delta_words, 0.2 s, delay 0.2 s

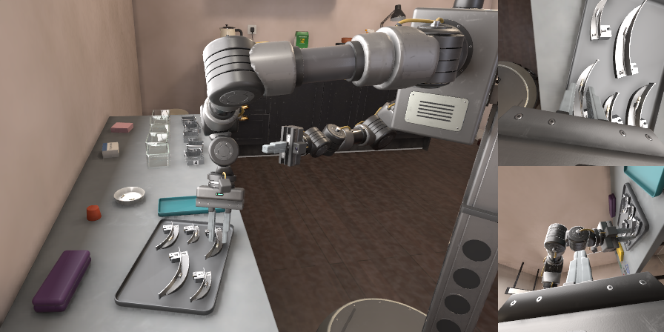R 64 371 931, -75 -13 -65, -3 99 -17, 0. L -57 522 727, -3 92 -39, -100 0 9, 21. Camera 553, 1 41 91, 100 -3 0

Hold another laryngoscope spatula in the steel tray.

R right 0 L down 12 away 1 ccw 1
